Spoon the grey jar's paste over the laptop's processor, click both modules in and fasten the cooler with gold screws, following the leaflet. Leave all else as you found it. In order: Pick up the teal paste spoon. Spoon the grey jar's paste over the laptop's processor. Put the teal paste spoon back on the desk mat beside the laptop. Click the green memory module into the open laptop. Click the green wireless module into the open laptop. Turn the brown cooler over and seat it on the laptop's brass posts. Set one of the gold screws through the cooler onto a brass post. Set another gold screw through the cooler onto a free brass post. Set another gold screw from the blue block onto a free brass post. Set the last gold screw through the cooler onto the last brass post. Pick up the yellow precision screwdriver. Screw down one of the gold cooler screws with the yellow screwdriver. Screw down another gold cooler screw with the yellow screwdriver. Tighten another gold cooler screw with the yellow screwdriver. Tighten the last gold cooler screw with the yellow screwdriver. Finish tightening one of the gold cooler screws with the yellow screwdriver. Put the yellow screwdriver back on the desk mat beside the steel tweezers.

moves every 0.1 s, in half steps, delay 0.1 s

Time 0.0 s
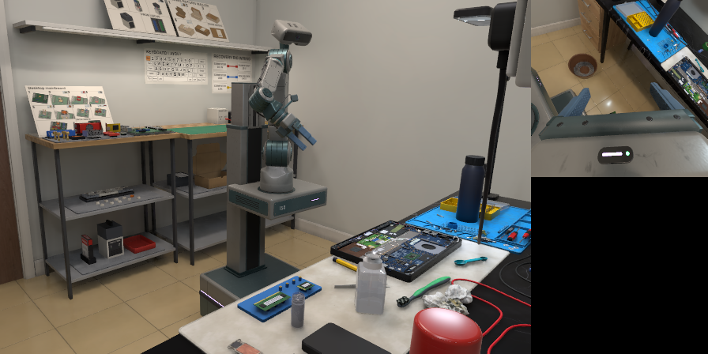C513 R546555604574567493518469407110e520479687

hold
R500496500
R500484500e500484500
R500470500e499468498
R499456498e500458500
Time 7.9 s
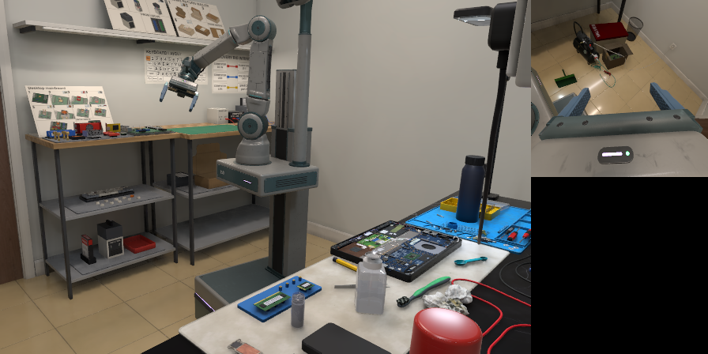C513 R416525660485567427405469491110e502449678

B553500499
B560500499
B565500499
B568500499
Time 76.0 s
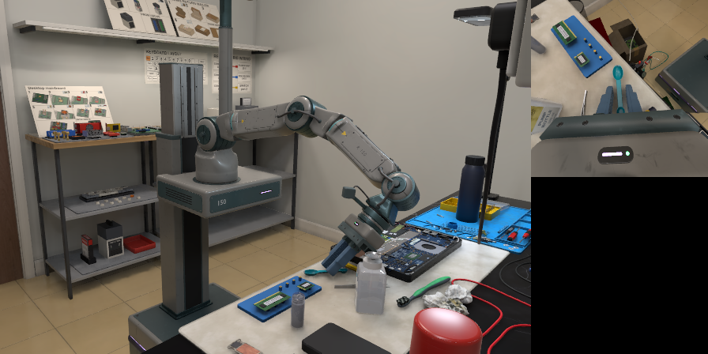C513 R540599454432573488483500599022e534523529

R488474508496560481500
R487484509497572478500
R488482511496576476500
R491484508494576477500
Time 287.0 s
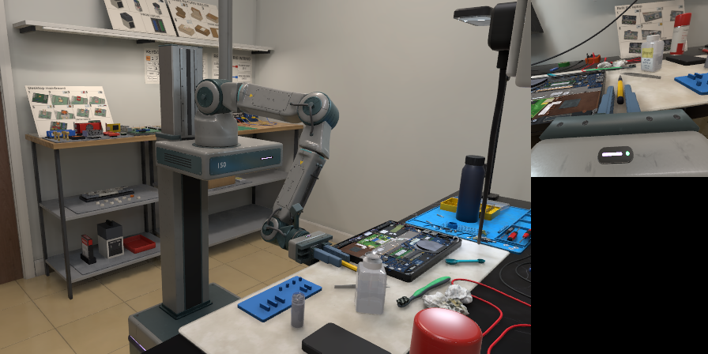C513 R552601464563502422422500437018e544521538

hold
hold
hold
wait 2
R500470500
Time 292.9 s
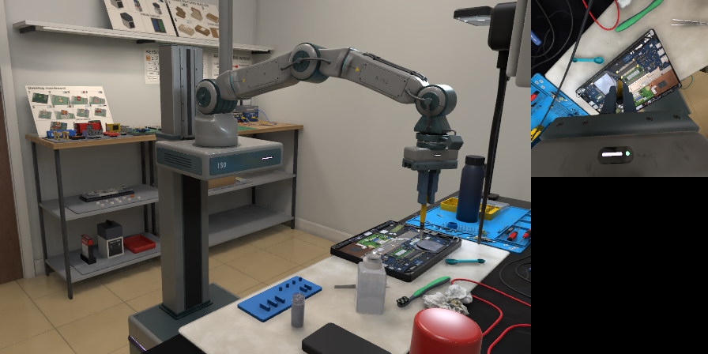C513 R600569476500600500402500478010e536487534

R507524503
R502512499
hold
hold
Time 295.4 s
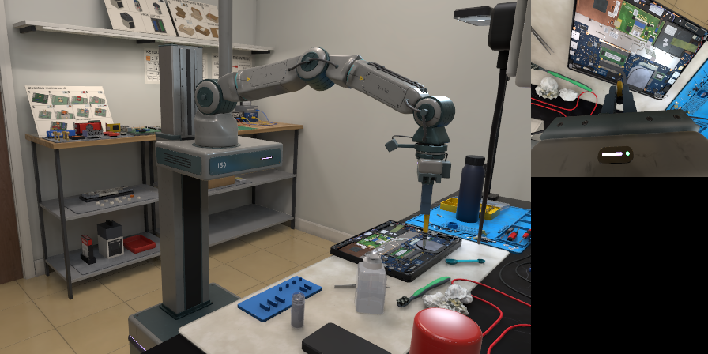C513 R600574477500600499541501591010e542491540

R501506504503610498500
R502506506502610499500
R505506504503612501500e512520514
R504506502504612499500
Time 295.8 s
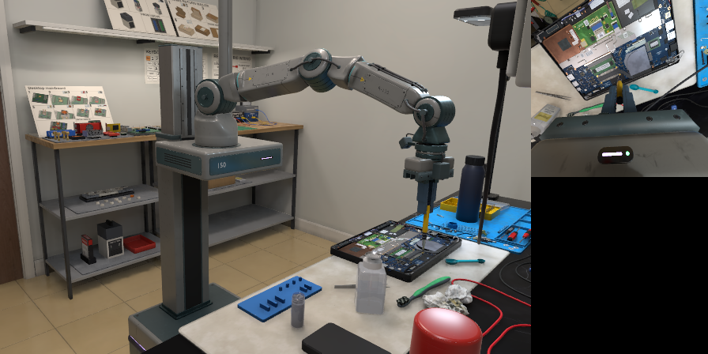C513 R600574478500600499594500534010e544492542

R504506502503612498500
R503506501503612498500
R504506502502610499500
R506506501502610499500
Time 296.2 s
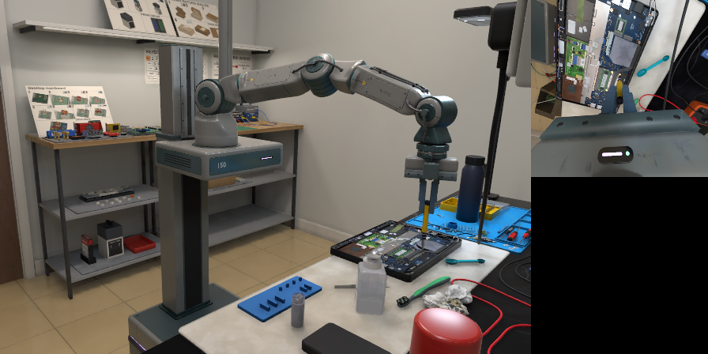C513 R601574478500600499589500455010e546495544

R503506498503612498500
R502506496503612498500
R502506496503612498500
R502506496502612499500
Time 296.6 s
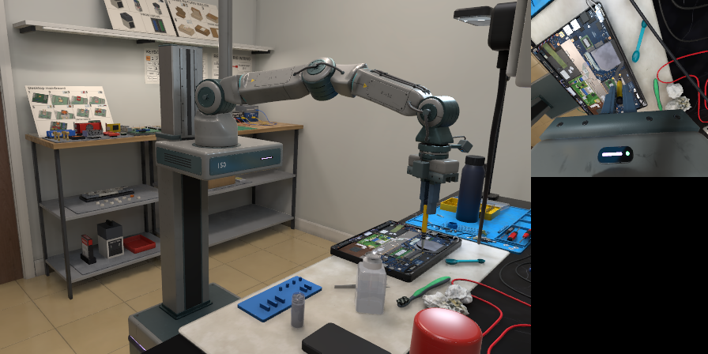C513 R602574477500600500530500404010e546497544

R501506497502604499500
R501502497502566499500e502510503
R499498498502526499500
R499494498
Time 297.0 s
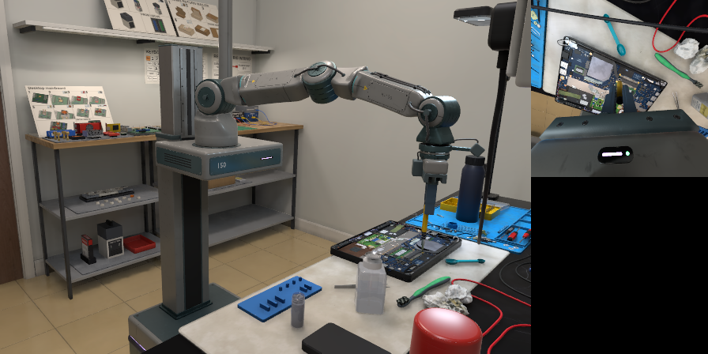C513 R602574477500600500471500404010e547500544

R500492500500494500500
R499494503498456501500
R501498504498414501500
R501498504498394501500
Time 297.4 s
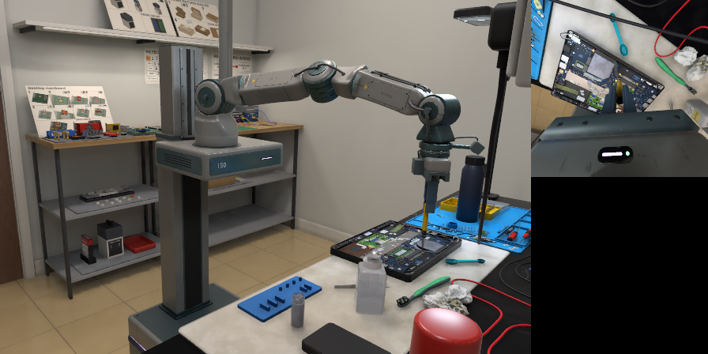C513 R602573477500600500492500400010e547499544

R498498504498392501500
R498498504498390501500
R497500502500390500500
R494500499500390500500e497492502
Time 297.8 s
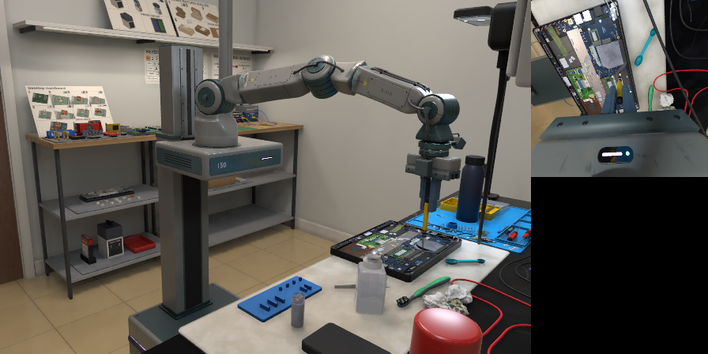C513 R602573478500600499566500425010e546496544

R494500502498390501500
R498500504498390501500
R496498501498390501500
R493498497498390501500
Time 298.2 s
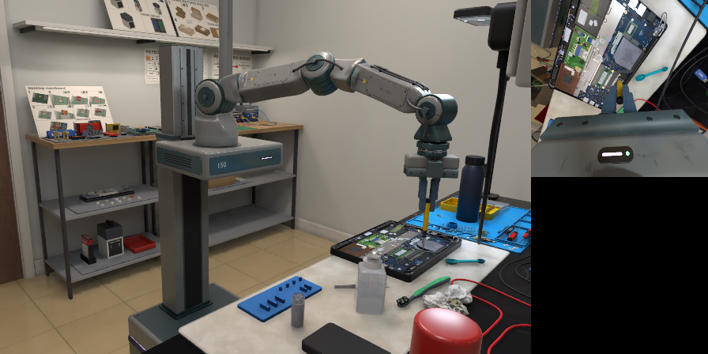C513 R601573478500600500600500495010e546494544

R496498498498390501500
R496500498498390501500
R497500495498390501500
R498498497498390501500
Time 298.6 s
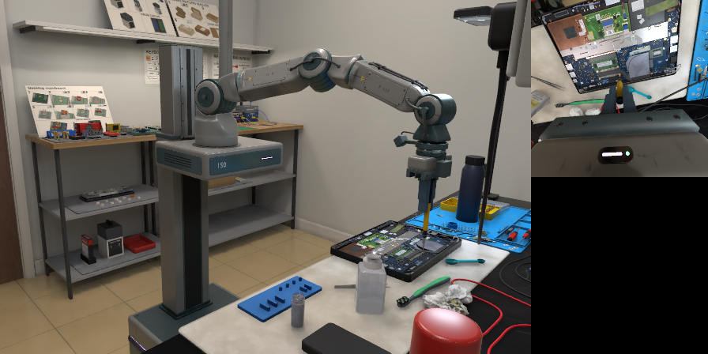C513 R600573477500600500573500569010e544492542

R498498497498390501500
R501500497498390501500
R499500496498390501500
R502500496498390501500
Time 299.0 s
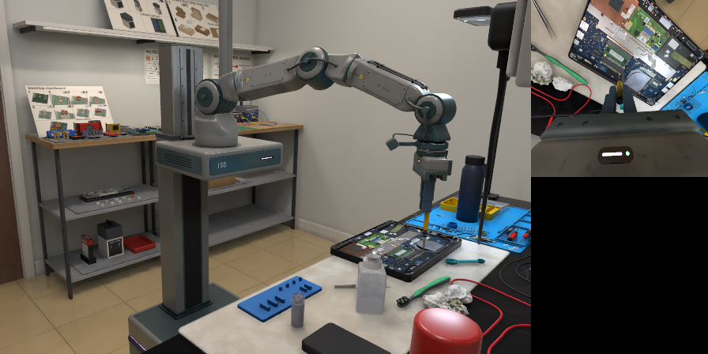C513 R600573477500600500501500600010e541491539

R502500496498390501500e493504490
R502500496498390501500
R503500498498390501500
R502498496500390500500
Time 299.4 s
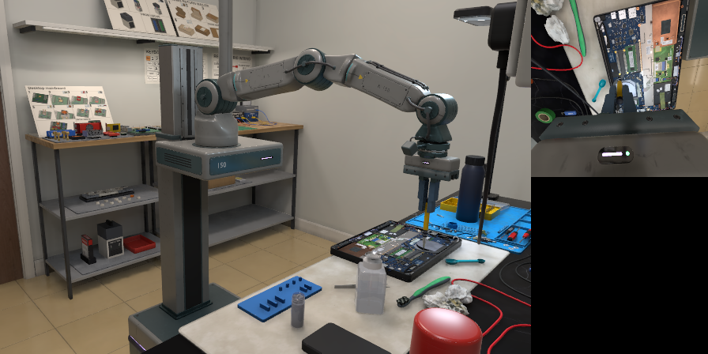C513 R600573476499600500428500570010e540491536

R502500496500390500500
R503500501497390499500
R502500503497398499500
R503496501500436500500
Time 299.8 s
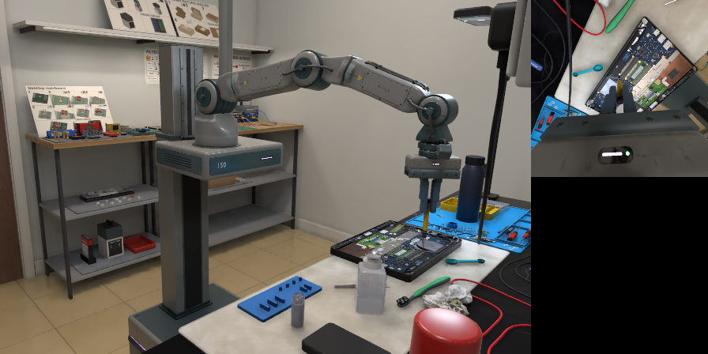C513 R601573476500600500400500497010e538492534

R502500499500476500500
hold
hold
R500498500500500500500
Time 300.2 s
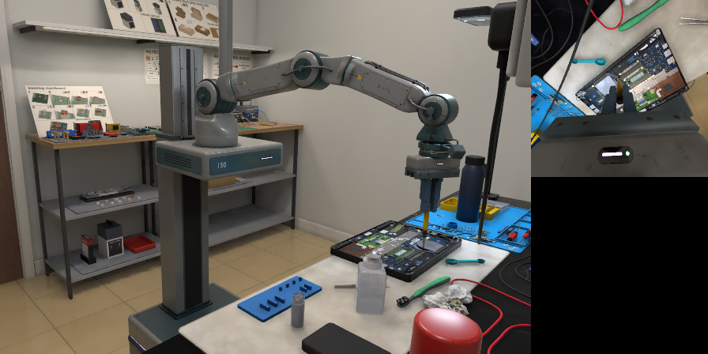C513 R601573476500600500402500478010e537492533

hold
R498502501
R497506499
R499508498
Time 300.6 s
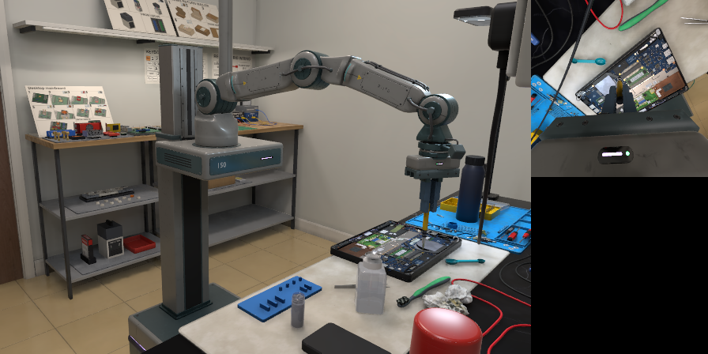C513 R601573476500600500403500478010e537492533

R499508498
R500504500
hold
hold
R498502501500544500500e510502508
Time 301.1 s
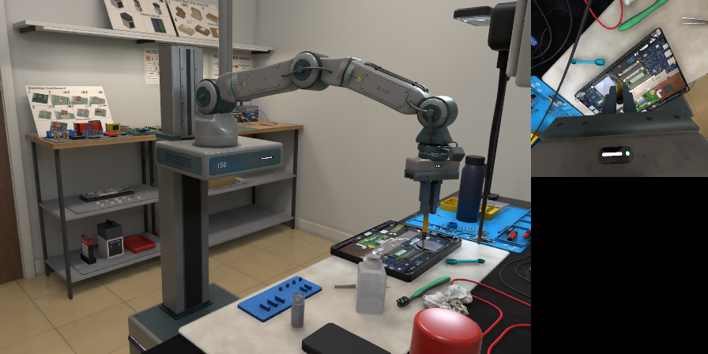C513 R601574476500600500403500478010e537493533

R496502501502590499500
R496502501502610499500
R497502499503610501500
R498502501503610501500
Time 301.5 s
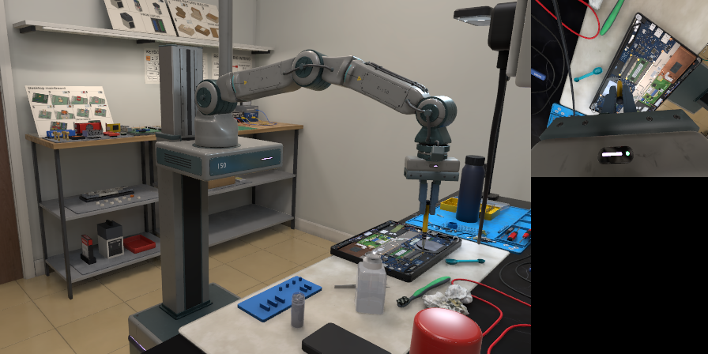C513 R600574476500600499404501529010e539492535

R495502503502610499500
R498502504500610500500
R498502504502610499500
R499502506502610499500e516500516
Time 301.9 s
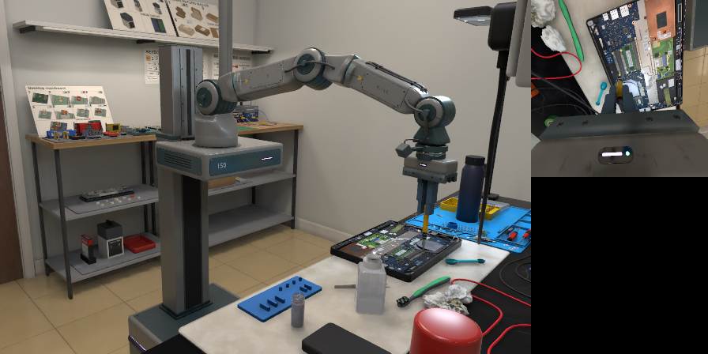C513 R599574476500600500454500589010e540491537

R501502504502610499500
R501502504502610499500
R501502504502610499500
R502502503502610499500
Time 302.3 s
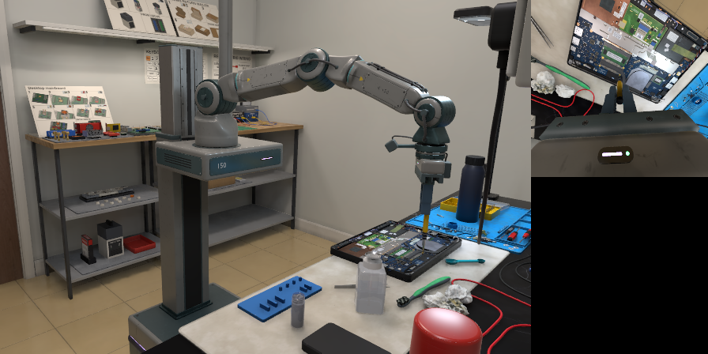C513 R599574477500600500533500595010e542491540

R502504503502610499500
R502504503502610499500
R504502502502610499500
R504504499503610501500
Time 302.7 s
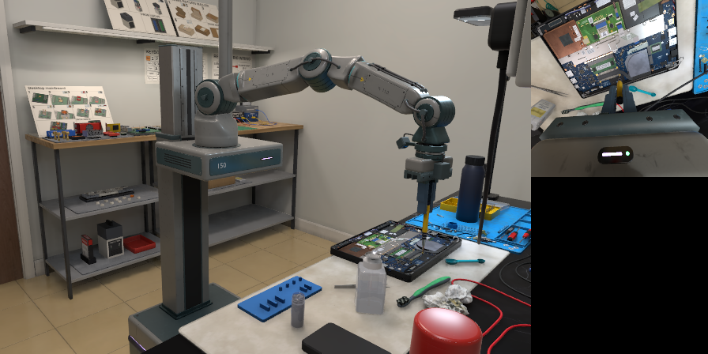C513 R600574478500600499591500542010e544492542

R504504499503610501500e507520507
R502504499502610499500
R502504499502610499500
R502504499502608499500
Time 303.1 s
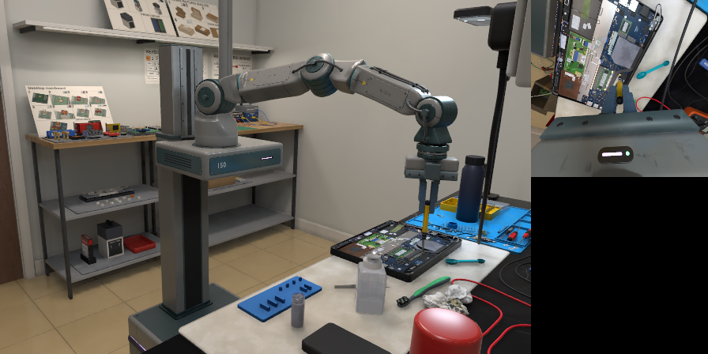C513 R601574478500600500593500464010e546495544

R502504496503610501500
R502504496503610501500
R501504494503610501500
R499504498500610500500e507516503
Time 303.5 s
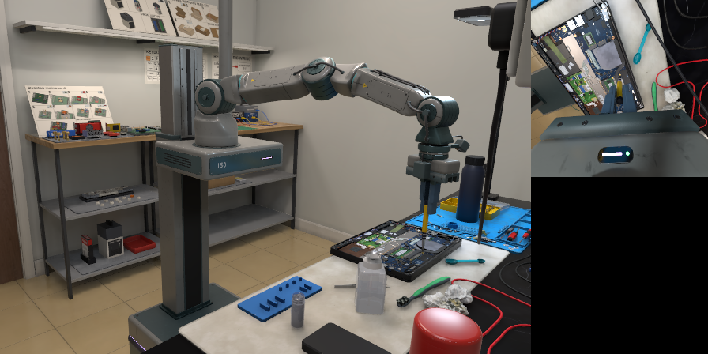C513 R602574477500600500547500412010e546497544

R499504498500602500500
R499500498501566502500
R499498498
R499494498
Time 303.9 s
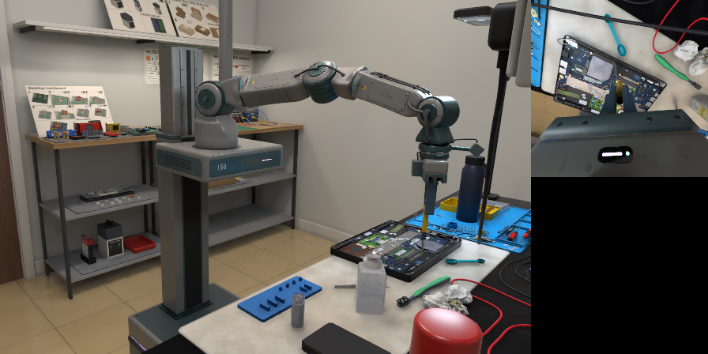C513 R602574477500600499472499404010e547500544

R500492500500492500500
R499492503499456498500
R497496502499416498500
R499498506498394501500e503488505
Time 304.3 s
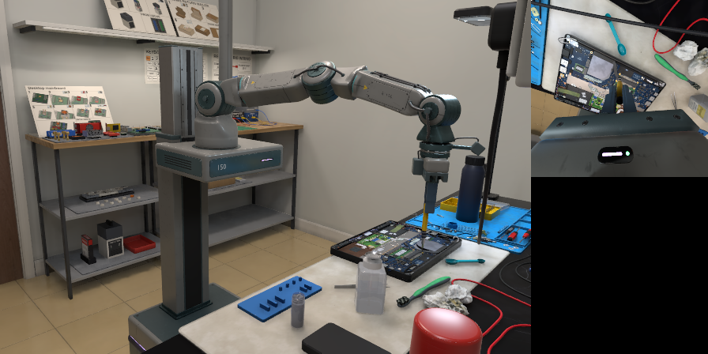C513 R602573477500600500483500401010e546499544

R499500503498390501500
R498500504498390501500
R495502503498390501500
R497498502498390501500
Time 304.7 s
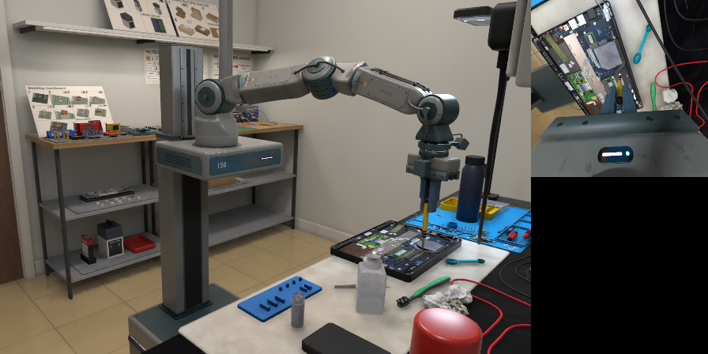C513 R601573477500600500558500418010e546496544

R497500502498390501500
R494500502498390501500
R496498501498390501500e498492497
R497498499499390503500
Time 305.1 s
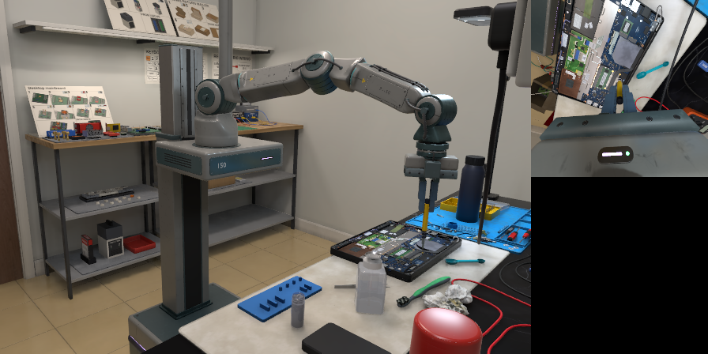C513 R600573478500600499599500485010e545493544

R498500497499390503500
R496500498498390501500
R494498499497390499500
R499498498498390501500
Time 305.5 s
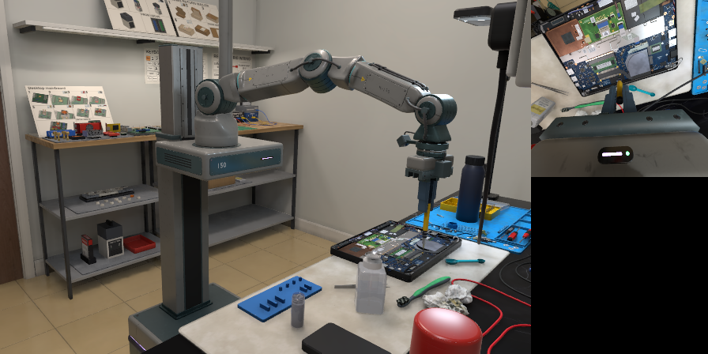C513 R600573477500600500579500561010e544492542

R498498494498390501500
R498502494498390501500
R501500497498390501500e494502487
R501500497498390501500
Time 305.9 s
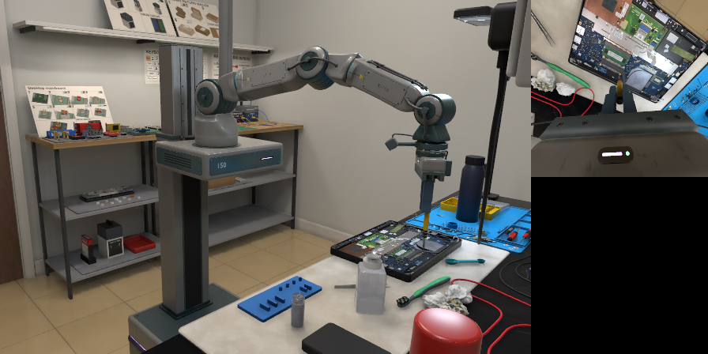C513 R599573477500600500511500599010e541490539

R502500496498390501500
R502498496498390501500
R502498496498390501500
R503500498498390501500
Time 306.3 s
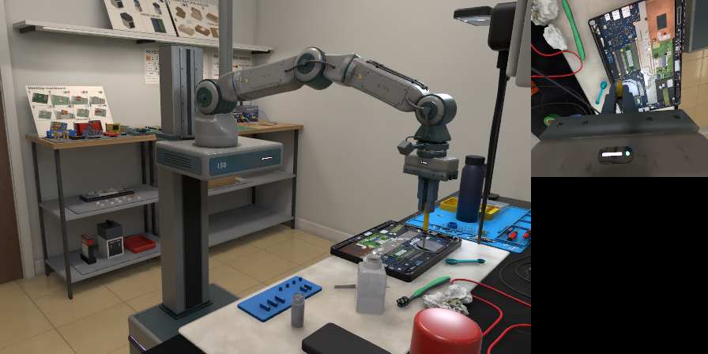C513 R600573476500600500436500577010e540491536

R503500498498392501500e495506493
R506500501498392501500
R506500501498398501500
R502498499500434500500
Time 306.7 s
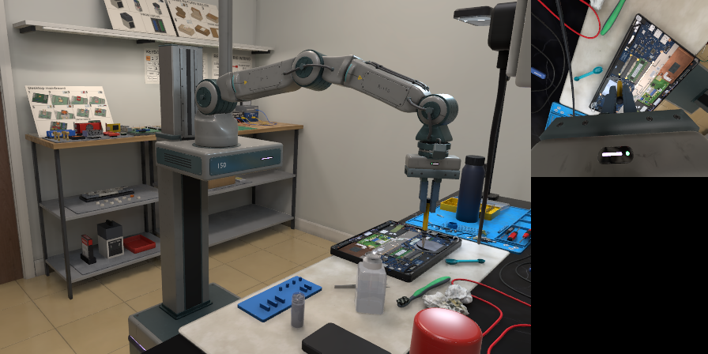C513 R601573476499600499400499507010e539492534

hold
R500500500500496500500
R501500502
hold
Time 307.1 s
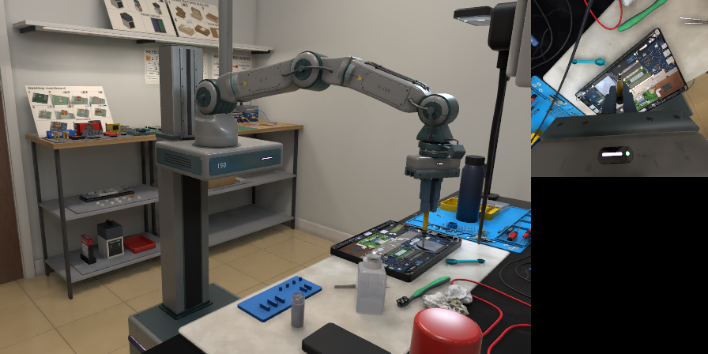C513 R601573476500600500402500478010e538493533

R500502500
R500506500
R500510500
R500508500
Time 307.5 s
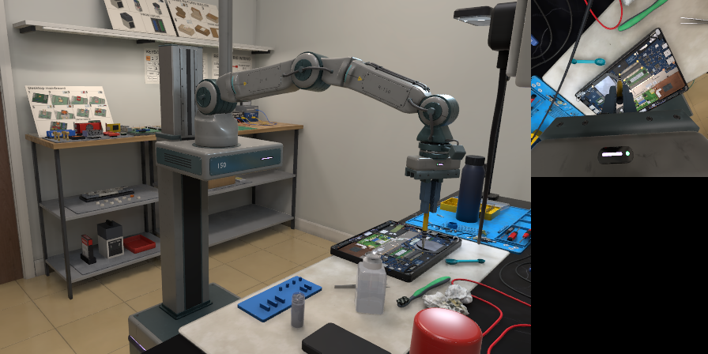C513 R601574476499600500402499478010e538493533

hold
hold
hold
R499504498502544499500
R497504499502588499500
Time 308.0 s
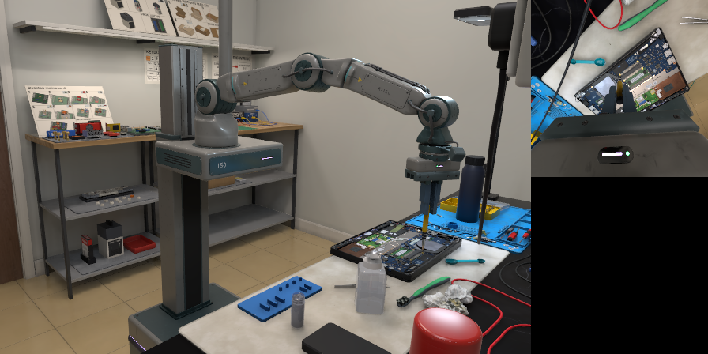C513 R601574476500600500402499478010e538494533

R496504501502608499500
R497504502500610500500
R497504502502612499500e511494516
R497504502502612499500
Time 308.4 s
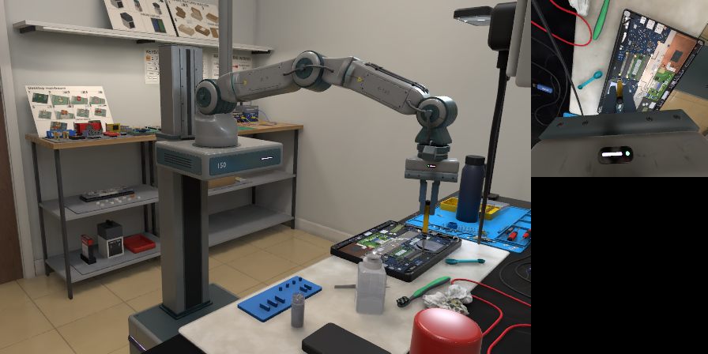C513 R600574476500600500411500546010e539493535

R495504503502612499500
R496504505502612499500
R499504503503612501500
R501504504503610501500
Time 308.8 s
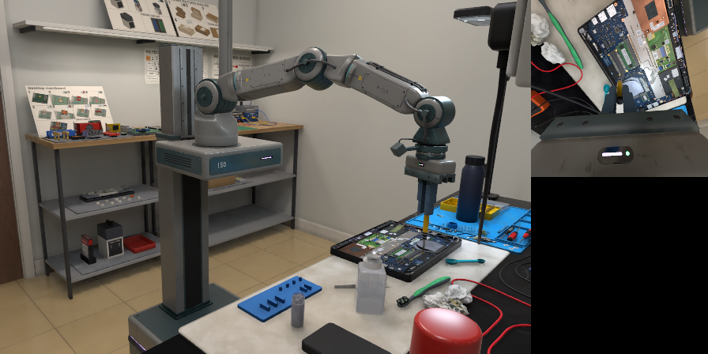C513 R599574476501600499472501596010e541491538

R499504506502610499500
R501504504502612499500
R502504503503612501500e511514516
R503504505503610501500
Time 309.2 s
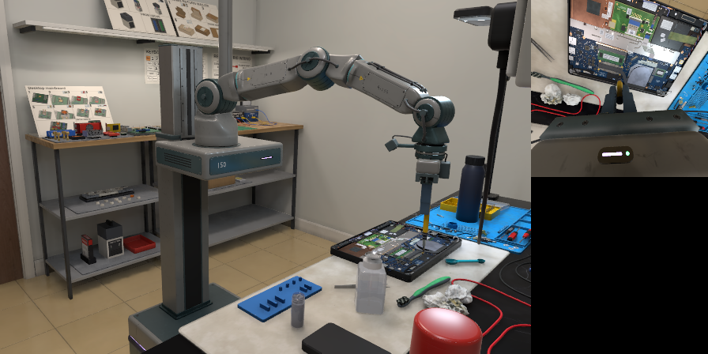C513 R600574477500600499550500586010e543491540

R503504505502610499500
R502504503502612499500
R504504502502612499500
R503504501503610498500
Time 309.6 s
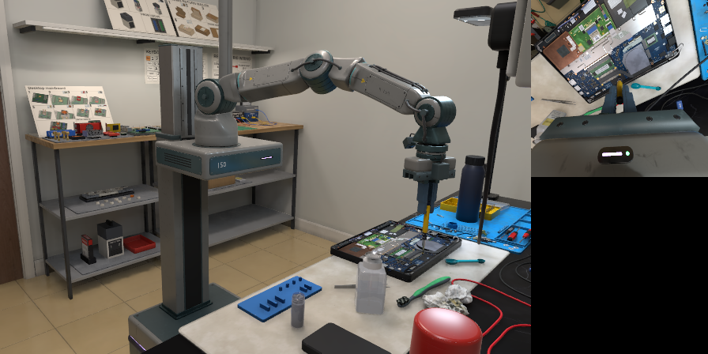C513 R600574478500600499597500524010e545493543

R503504501503610498500
R504504502502610499500
R504504499503612501500
R506504498503612501500
